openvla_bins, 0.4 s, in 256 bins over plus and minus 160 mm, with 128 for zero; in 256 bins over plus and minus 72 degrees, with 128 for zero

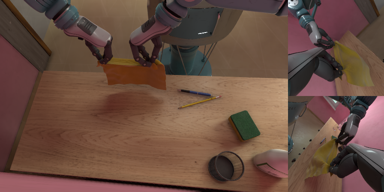R -118 -112 583, 4 52 86, 93 29 -22, 0, tips 16 32 123, 22 45 124, 5 43 124. L 9 -102 569, 11 63 77, 99 -14 -2, 0, tips 15 -34 123, 24 -44 123, 4 -43 123. Camera 717, -8 -41 -91

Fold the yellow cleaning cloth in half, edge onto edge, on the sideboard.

131 167 156 123 128 129 0 128 128 128 128 128 128 128 128 128 131 167 156 125 127 129 0 128 128 128 128 128 128 128 128 128
